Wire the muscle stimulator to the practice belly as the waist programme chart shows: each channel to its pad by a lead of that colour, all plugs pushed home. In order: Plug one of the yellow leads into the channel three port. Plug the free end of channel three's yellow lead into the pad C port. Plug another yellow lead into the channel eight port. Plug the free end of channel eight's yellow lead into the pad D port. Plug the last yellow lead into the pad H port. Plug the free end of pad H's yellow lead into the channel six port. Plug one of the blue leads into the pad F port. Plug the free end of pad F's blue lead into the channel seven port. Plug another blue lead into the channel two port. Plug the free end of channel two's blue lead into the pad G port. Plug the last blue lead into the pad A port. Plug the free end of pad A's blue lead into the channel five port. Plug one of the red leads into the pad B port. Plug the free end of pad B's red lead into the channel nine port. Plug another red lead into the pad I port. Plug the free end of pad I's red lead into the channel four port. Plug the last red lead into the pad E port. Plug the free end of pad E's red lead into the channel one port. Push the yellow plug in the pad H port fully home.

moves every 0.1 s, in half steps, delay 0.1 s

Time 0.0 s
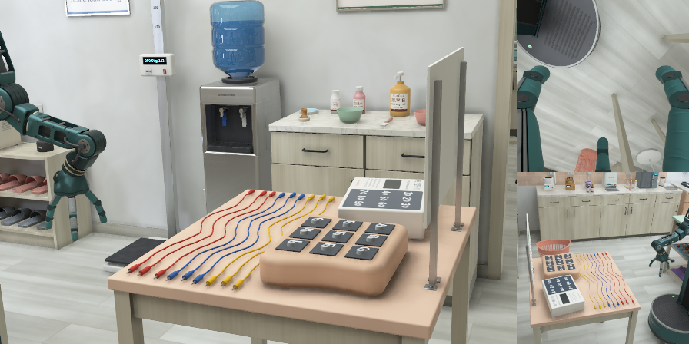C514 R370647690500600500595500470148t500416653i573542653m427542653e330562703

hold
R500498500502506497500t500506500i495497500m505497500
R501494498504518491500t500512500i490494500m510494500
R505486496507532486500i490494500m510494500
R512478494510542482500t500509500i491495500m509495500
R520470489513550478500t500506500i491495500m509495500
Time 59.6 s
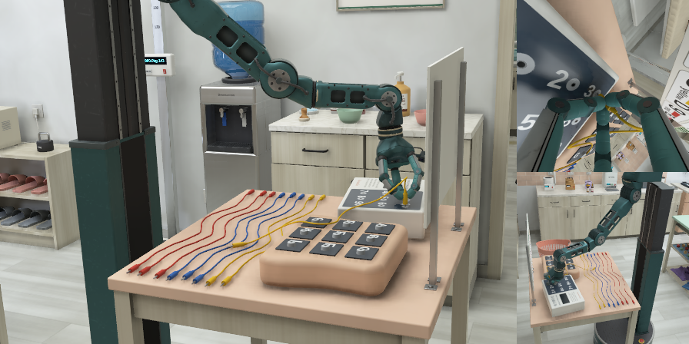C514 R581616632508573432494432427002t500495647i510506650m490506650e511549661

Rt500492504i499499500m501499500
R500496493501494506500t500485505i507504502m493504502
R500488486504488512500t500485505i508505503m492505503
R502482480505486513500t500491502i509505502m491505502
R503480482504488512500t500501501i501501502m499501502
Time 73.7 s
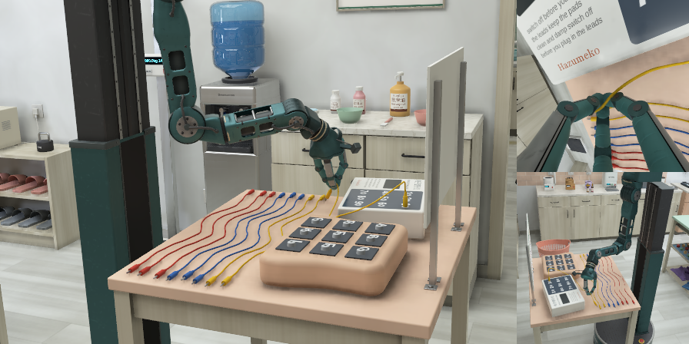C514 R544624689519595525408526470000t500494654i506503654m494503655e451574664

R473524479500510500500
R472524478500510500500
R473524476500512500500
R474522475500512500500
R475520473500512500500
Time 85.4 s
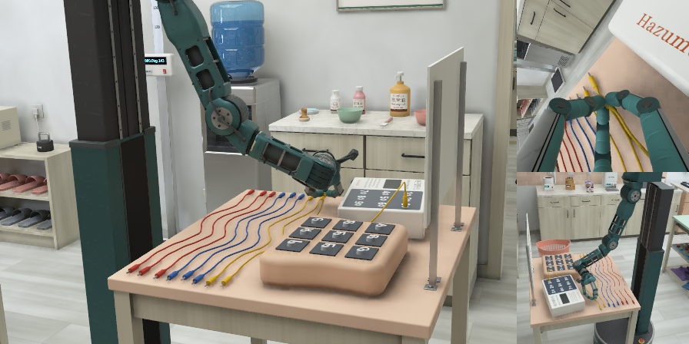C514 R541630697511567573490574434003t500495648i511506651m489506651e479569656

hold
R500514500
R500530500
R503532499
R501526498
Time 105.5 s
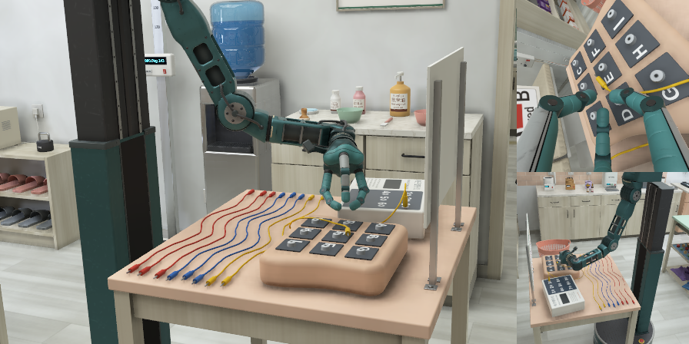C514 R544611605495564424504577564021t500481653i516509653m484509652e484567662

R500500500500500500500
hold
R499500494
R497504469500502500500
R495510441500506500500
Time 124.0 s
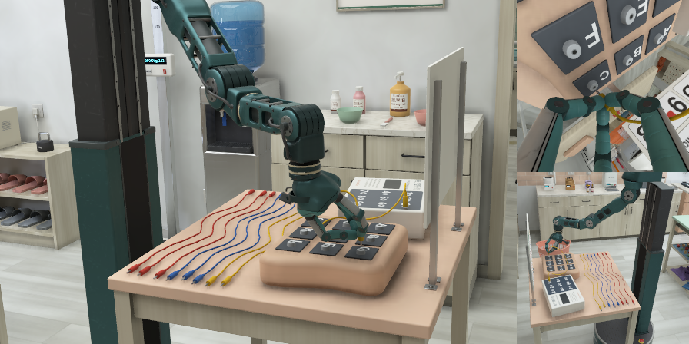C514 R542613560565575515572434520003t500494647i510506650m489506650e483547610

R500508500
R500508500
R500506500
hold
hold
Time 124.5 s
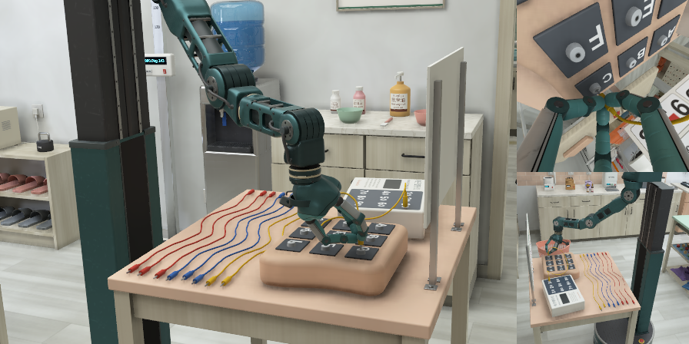C514 R542614560565575514572434520003t500494647i510506649m489506650e483546610

hold
hold
R500504500t500501499i489494493m512493492
R500508500t500502499i488493493m513493492
R503510499
R503512499i488493493
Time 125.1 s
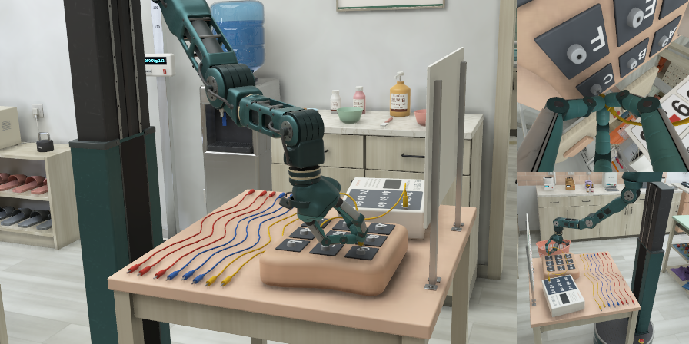C514 R542615560565575514572433520003t500495646i510506649m489506650e483546609

hold
hold
hold
hold
hold
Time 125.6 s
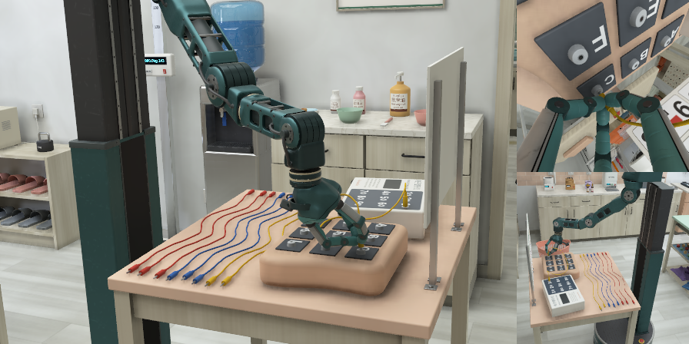C514 R542616560565575514572433520002t500495647i510506649m489506650e484545609

Rt500498501i492495496m509495495
R502504501t500491504i501500500m500500499
R508496503502502501500t500485506i508504503m493504503
R514488505t500486505i509505503m492505503
R519480504502502501500i509505503m492505503
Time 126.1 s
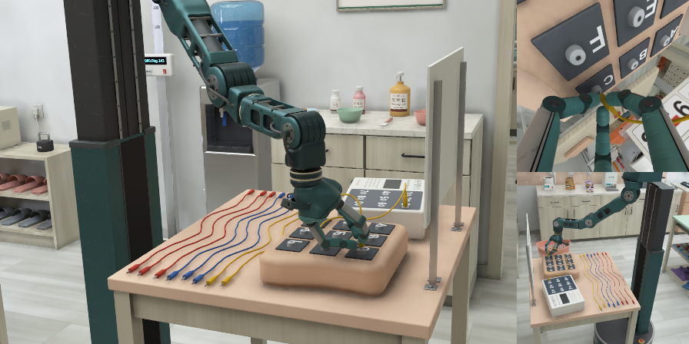C514 R544615560565575514573434519019t500482652i515509651m485509652e484545609

R518480503503502502500t500502500i500500501m500500501
R509486501t500505500i497498500m504498500
Rt500502500
Rt500500499i496497500m505497500
Ri496498500m505497500
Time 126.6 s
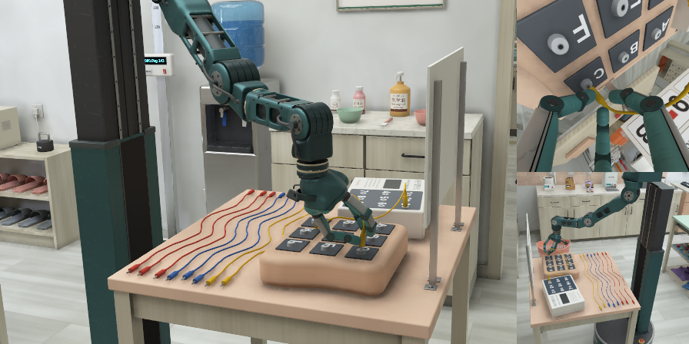C514 R545612560564575515573434517019t500479653i515509652m486508653e486544609

Ri496498500m505497500
Ri496497500m505497500
Ri496498500m505497500
Ri496498500m505497500
R502500501i495497500m505497499
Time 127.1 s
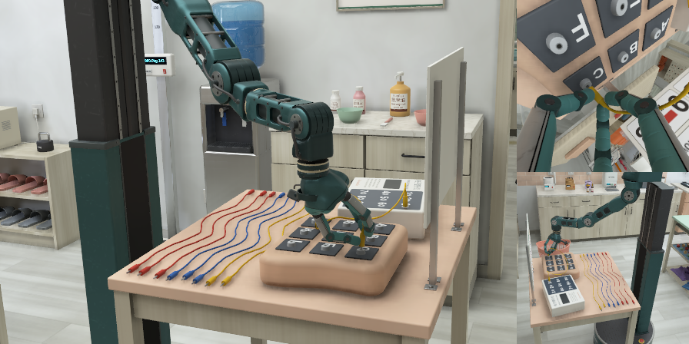C514 R546612560564575515573434517011t500478653i510506653m492504654e486543609

Ri499499500m502499499
Rt500507497i492496495m509495494
Rt500513494i486492489m515491489
Rt500517492i482489486m519489486
Rt500516493m519489487
hold
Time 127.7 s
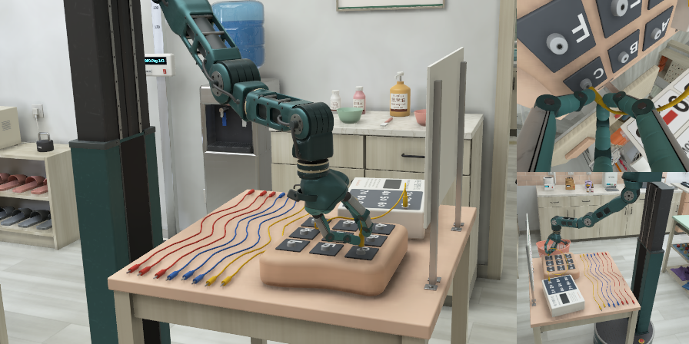C514 R546612560564576515574434517006t500479652i507504651m495503652e486544609

Ri483490489
hold
hold
R505502503
R506504502
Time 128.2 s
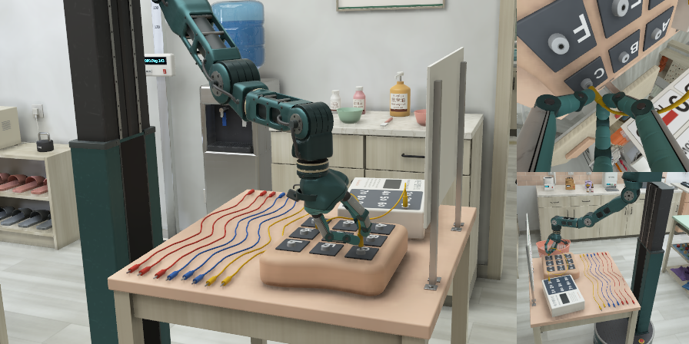C514 R545612560564576515574435517005t500479652i506504651m496502651e486544609

R508510503
R507516505
R507522505
R508526506
R510528507
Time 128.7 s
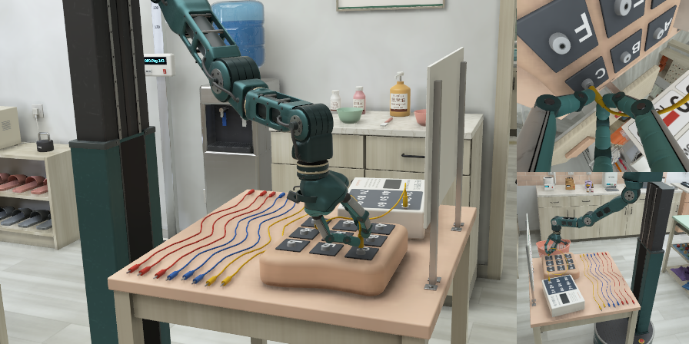C514 R546613560564575514573434518005t500479652i506504651m496502651e487541607

R510526507
R508524506
R507522505
R507516505
R507508505
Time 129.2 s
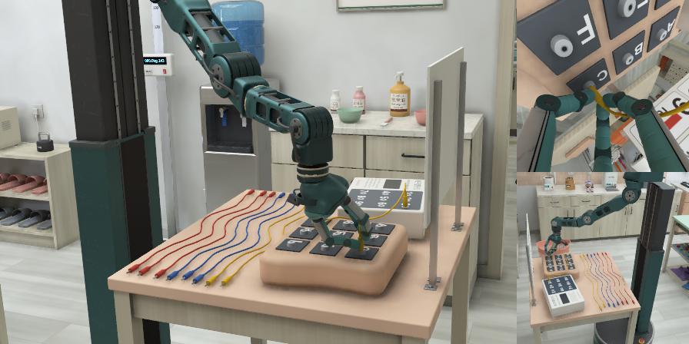C514 R546614560564576514573434518005t500479652i506504651m496502651e487541607

hold
R507508505
hold
hold
Rt500514494i486492490m514492489
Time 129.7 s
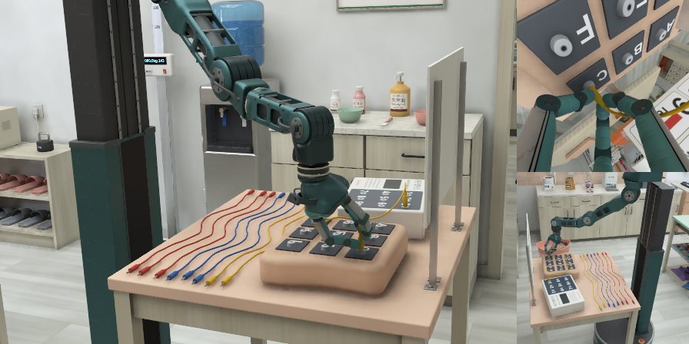C514 R546614560564576514574435517005t500479652i506504651m496502651e487542607

Rt500510497i495497495m504498495
Rt500504500i506503500m492505500
Rt500502501i510506502m488507502
Ri510506502m487507502
Rt500501501m491505502
R501492503i503501500m497502500
R486472500
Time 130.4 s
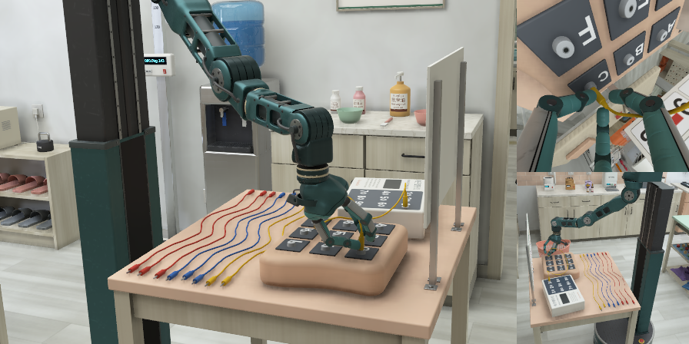C514 R545614560564576515574435517023t500481653i517510653m483510653e486543608

R472452498502504501500i499499500
R462434495506512502500
R479428510513524495500
R515430535525538481500
R549444566535544473500
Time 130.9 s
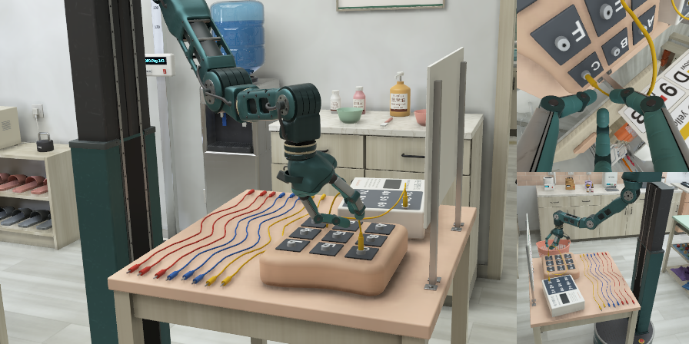C514 R540599561567573511573432503021t500482653i516510653m483510652e480550613

R568462591539544471500
R569478611540540474500
R558486623538536480500
R544490630535530488500
R534494633535526492500
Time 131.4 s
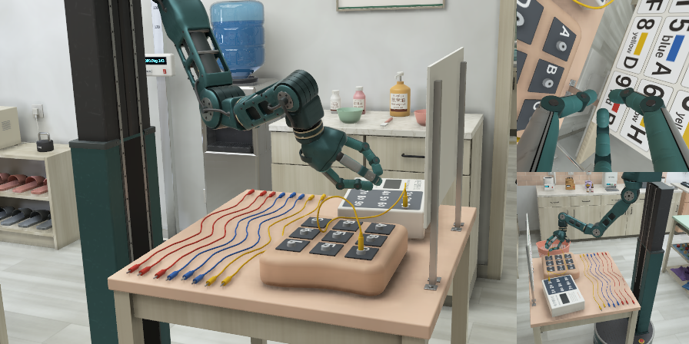C514 R556591587583555503551426456021t500482653i516509653m483510652e477563630

R526498635534524497500
R520500636535522502500
R514502634534520507500
R508504632536518511500
R500508634540518513500
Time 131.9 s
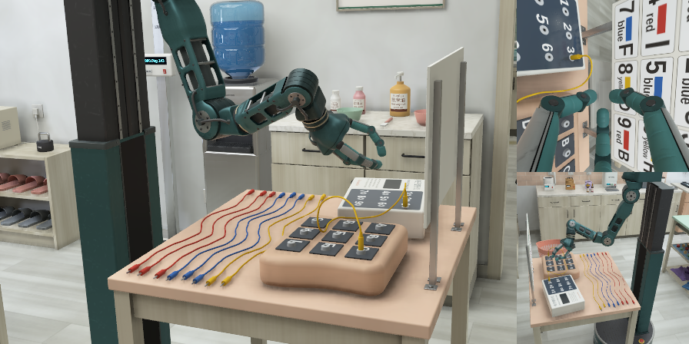C514 R561590622582557502539445426021t500482653i516509653m483510652e471570648

R494512632543518515500
R488518630545518519500
R482524628549518524500
R472532624552520531500
R462540617553520536500
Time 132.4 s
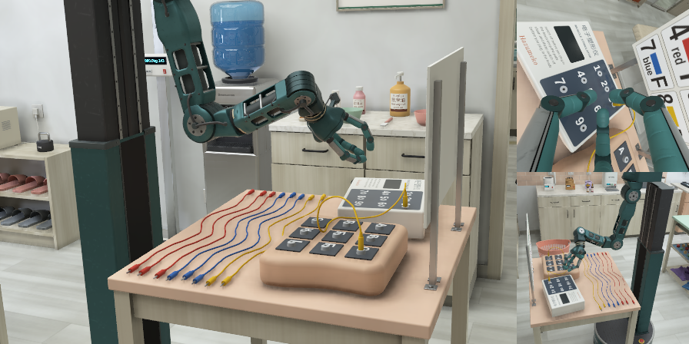C514 R558595657572568513530486406021t500482653i516509653m483510652e463573658

R454550609552520541500
R448558603550520544500
R443564597549522549500
R439568592547522552500
R445570583542522551500
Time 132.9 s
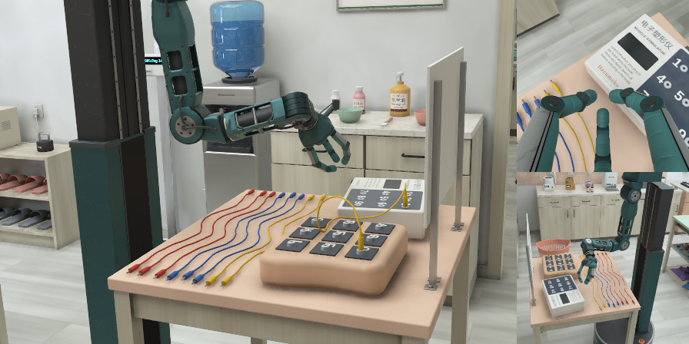C514 R544610686545582535505537407021t500482653i516509653m483510652e453574663

R459566574537522548500
R474558555530524541500
R490546535523524530500
R500532517514518519500
hold
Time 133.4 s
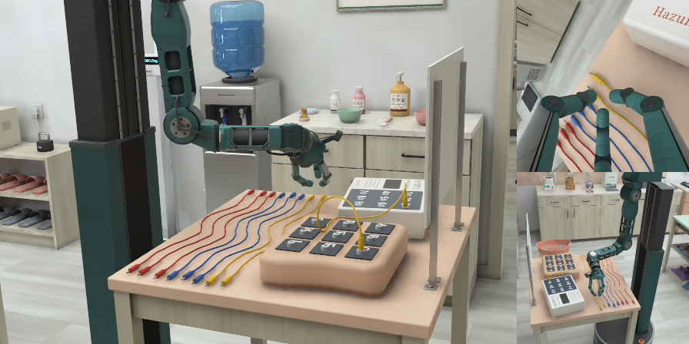C514 R535625702523582552469557424021t500482653i516509653m483510652e452574663

hold
hold
hold
R500500500
R501502506
R511512527500494500500
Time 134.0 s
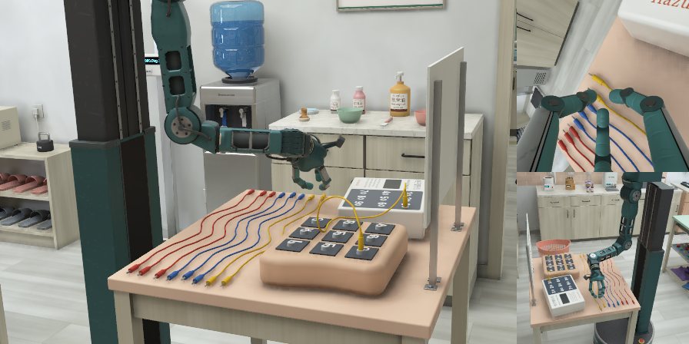C514 R536626702523582552467557425021t500482653i516509653m483510652e452574663

R521524546502486501500
R526536554502486501500
R522542545500488500500
R513534526500494500500
R508522506501504498500
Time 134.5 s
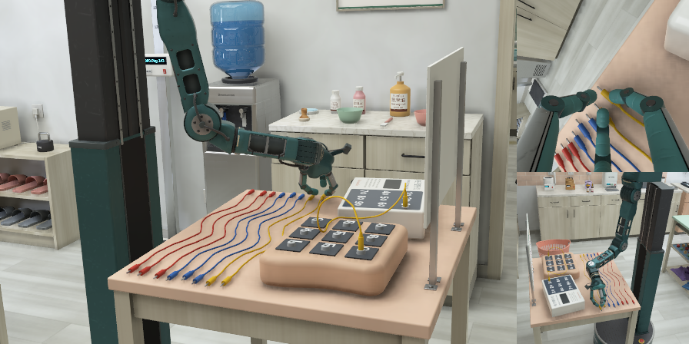C514 R541634713517582555475557422021t500482653i516509653m483510652e464573664

R511512495508514496500
R514508490515520493500
R516508491521522490500m500500501
R514510490525520488500
R507512493525510488500
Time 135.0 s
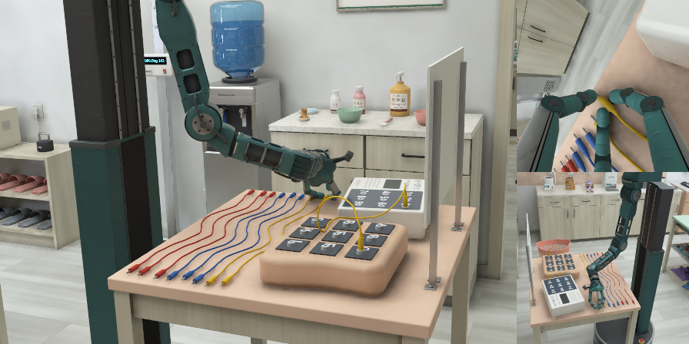C514 R544636712531572562467570436019t500482653i515509652m484509652e464573664

R499514494520500489500
R497512498510498492500i502501501m498501501
Rt500501499i501501501m499501501
R499512502499500502500
Rt500502500i500500501m500500501
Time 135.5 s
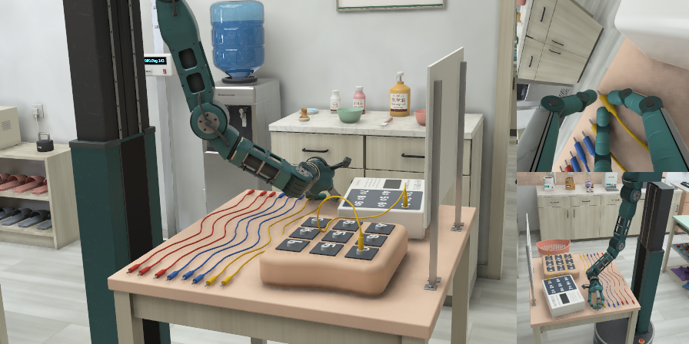C514 R544637711535563569472577443016t500482652i514508652m486508651e468572663

R499512502t500504499i498499499m502499499
R499514502t500507497i494496497m506497497
Rt500509496i491495495m509495495
R496512502t500504498i495497498m505497498
R496512502t500503499i493496497m507496497
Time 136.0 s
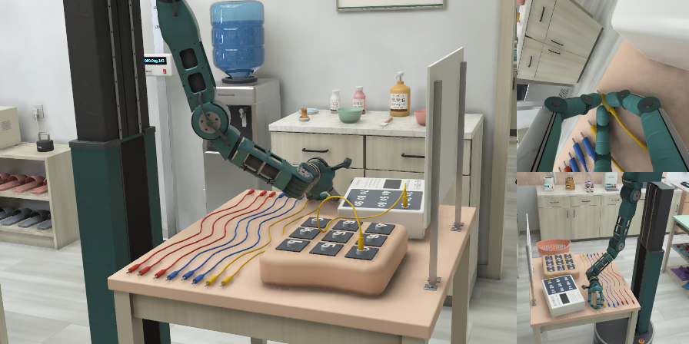C514 R545637711535563569472577443006t500491649i511506650m489506650e469572663

R496514502t500502499i492495496m508496496
hold
R496512502
R496506502
R496496502
R496486502
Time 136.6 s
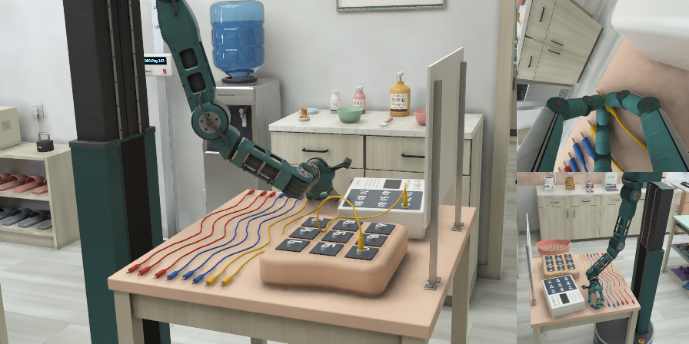C514 R545637711535564568471577443004t500493648i511506650m489506650e467573663

R499476502
R498468499
R498466499
R501478498
R502492501
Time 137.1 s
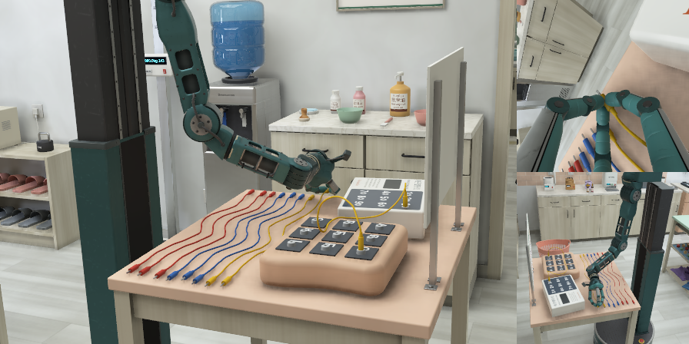C514 R544630712535564568471577443005t500493648i511506650m489506650e462574663

hold
hold
hold
hold
hold
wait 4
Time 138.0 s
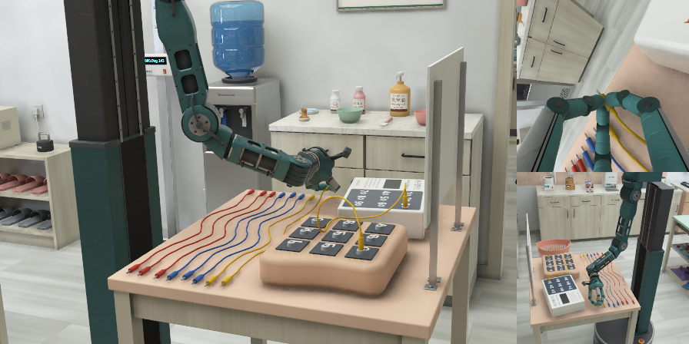C514 R544630712535564568471577443005t500493648i511506650m489506650e462574663

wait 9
R498488496492492504500t500499501i494496497m506497497
R498474489483484510500t500502499i490494494m510494494
R500460466470480518500t500503498i488493493m512493493
R499450441460478523500
R507444417447484527500
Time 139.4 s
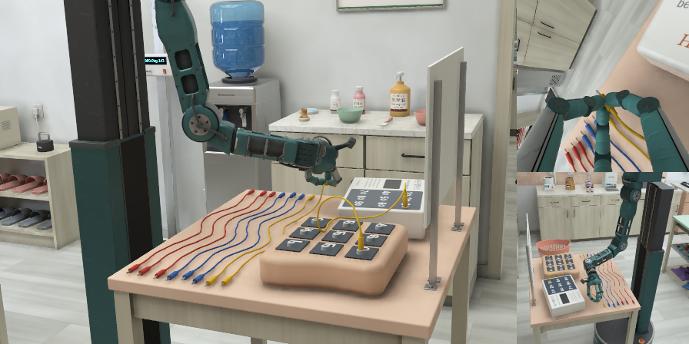C514 R544623705518580558472561425003t500495647i510506650m490506650e464573663

R518442403438492530500
R530442401432500528500
R536446406430506524500
R538450410429508526500
R539452408432510528500
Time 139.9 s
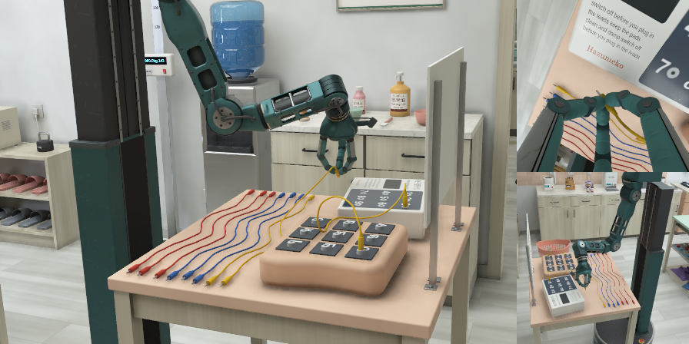C514 R550609678496600503464501407003t500495647i510506650m490506650e482568662

R540456404434508532500
R538464403436506533500
R534484416442502528500
R526504435450500516500
R512522462463498508500
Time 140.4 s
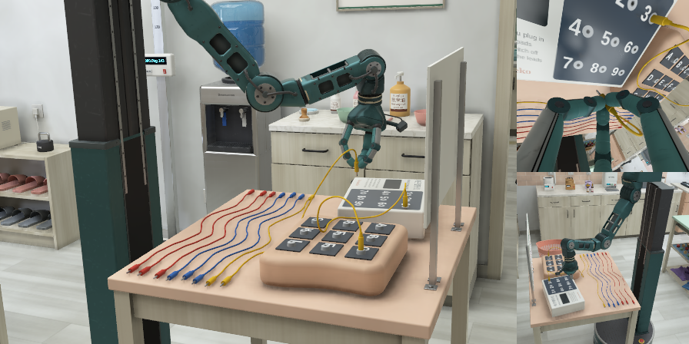C514 R559603654472584453465446424003t500495647i510506650m490506650e503555665

R503534485474496502500
R499542497
R498544499
R500528500
hold
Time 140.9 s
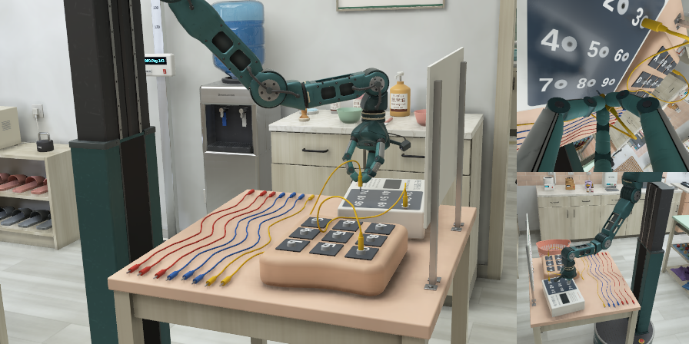C514 R559612652472578444467437430003t500495647i510506650m490506650e504555667

hold
hold
hold
hold
hold
hold
